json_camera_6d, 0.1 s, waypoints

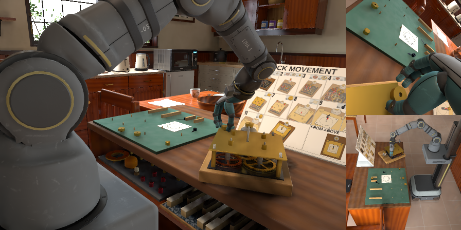R 152 33 757, -2 97 25, -41 -24 88, 32, tips 13 17 104, 20 61 105, 5 61 105. Base. Camera 323, 1 -97 -26
{"arm": {"position": [0.152, 0.033, 0.757], "rotation": [-0.911, 0.086, -0.404, -0.413, -0.239, 0.879], "gripper": 0.032, "thumb": [0.013, 0.017, 0.104], "index": [0.020, 0.061, 0.105], "middle": [0.005, 0.061, 0.105]}, "base": [0.000, 0.000, 0.000]}

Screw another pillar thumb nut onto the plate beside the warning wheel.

{"arm": {"position": [0.151, 0.033, 0.757], "rotation": [-0.903, 0.090, -0.420, -0.429, -0.239, 0.871], "gripper": 0.032, "thumb": [0.013, 0.017, 0.104], "index": [0.020, 0.061, 0.105], "middle": [0.005, 0.062, 0.105]}, "base": [0.000, 0.000, 0.000]}
